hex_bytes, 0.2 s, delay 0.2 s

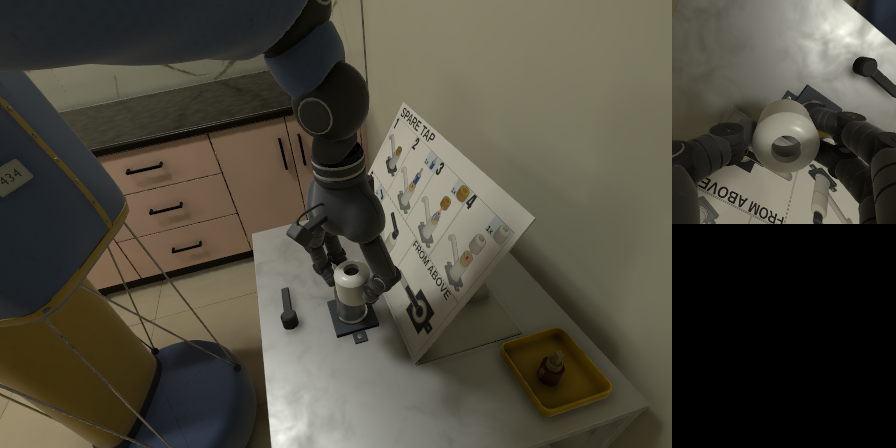R -24 394 349, -1 100 0, -70 0 71, 42, tips 0 -33 176, 15 31 178, -15 31 178. Base. Camera 561, -8 63 77, 99 12 0

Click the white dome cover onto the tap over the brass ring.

7518C484780C80067FD25800800800800800800800800800800800800
